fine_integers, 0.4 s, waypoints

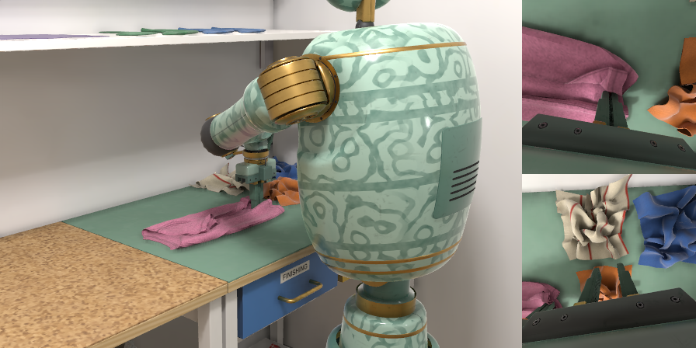R 611 -321 923, 21 4 -98, 21 -98 0, 30. L 467 -121 820, -1 -2 -100, -5 -100 2, 3. Base. Camera -598 1113 1312, 63 -74 -24, -76 -65 0
61147,-32058,92272,-30890,-3268,-3323,2957,46719,-12072,81960,31237,-833,-106,322,0,0,0

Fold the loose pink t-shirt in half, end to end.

61130,-32036,92299,-30895,-3269,-3327,2956,46781,-9387,84785,30847,-762,-65,530,-4,-1,-2
